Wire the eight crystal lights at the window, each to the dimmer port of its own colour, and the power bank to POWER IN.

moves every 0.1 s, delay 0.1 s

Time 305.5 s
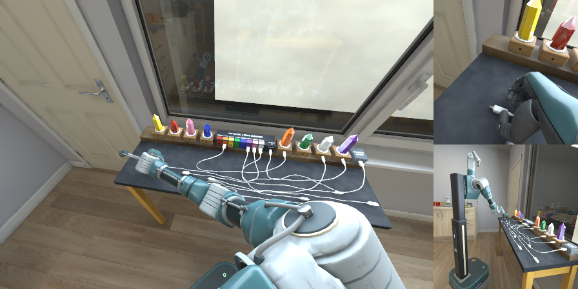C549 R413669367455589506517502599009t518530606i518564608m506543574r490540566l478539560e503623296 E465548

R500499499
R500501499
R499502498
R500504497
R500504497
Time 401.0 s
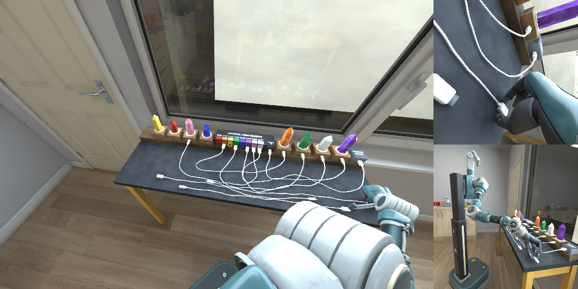C549 R668670318549587491517500599011t515528625i515565626m506544574r491540566l478539559e587619237 E465548

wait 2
Rt500502500i500498500
R498500500t500506500i501494500
R498501500
Rt500506500i501493500
Rt500502499i500496499
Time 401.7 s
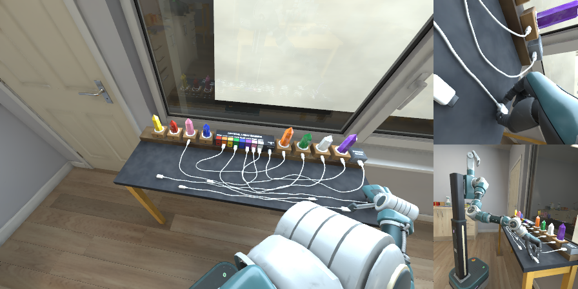C549 R668670318549587492517500599006t515532625i516562626m506543574r491540566l478539559e586619237 E465548

Rt501508497i501491497m500500499r500500499
Rt501514495i502486494m500500497r500500497l501500497
Rt502517495i503483494
Rm500500497r500500497
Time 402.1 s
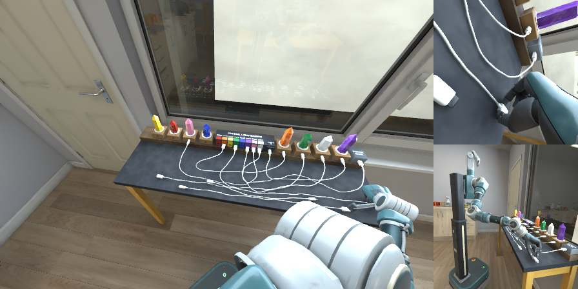C549 R668671318549587492517500599003t515534624i515560625m506544572r491540564l479539557e586619237 E465548

Rm500500497r500500497l500500498
Rt501515495m500500497l500500498
Rm500500497r500500497l500500498
Rt501512496i502487495m500500497r499500497l500501498
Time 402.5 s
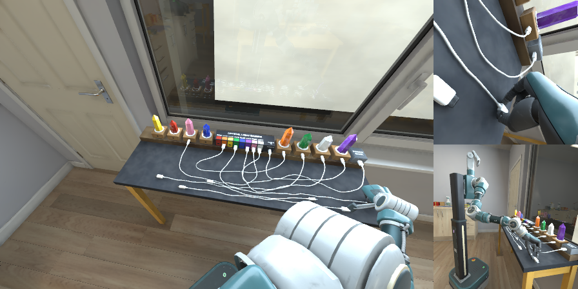C549 R668670318549587492517500599003t515534624i515560626m506544569r491540561l479539555e586619237 E465548

Rt501509497i502489496m500500497l500501498
Rt501508498i502490497m500500497r500501498l500501498
R499502499t501507498i502492498m500500497l500501498
R499503499t501506498i501493498m500501498r500501499
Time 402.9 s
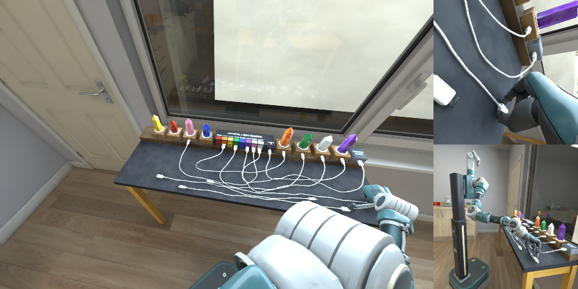C549 R668670318549587492517499599004t515533624i516561626m506544564r490541558l478541552e587619237 E465548

R499505499m500501500r499502500
R499506500t501505498i501494498m500500501l500500501
R499500500500500500500t501505499m500499502r500501501
Ri501495499l501499502
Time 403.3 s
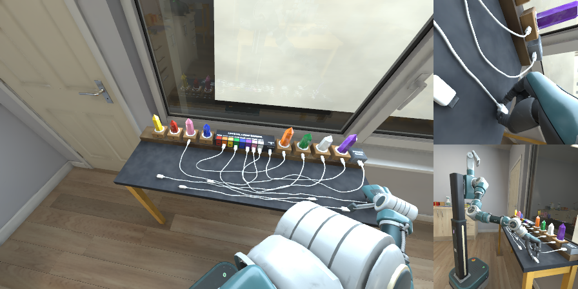C549 R668671318550586492517499599005t515532624i516560625m507544565r490542558l478541552e587619238 E465548

Rm500500502r500500501
hold
hold
hold
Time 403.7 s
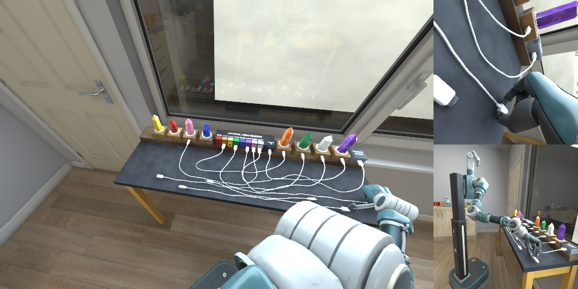C549 R668670318550587492517499599005t515532624i516560626m507544567r490542559l479540554e586619237 E465548

R499500499499500500500
Rt501510497i501491497
Rt502515495i502486495m500500499
Rt502517495i503484495m500500498r500500498l500501499
Rt501514495i502486495m500500497l500501498
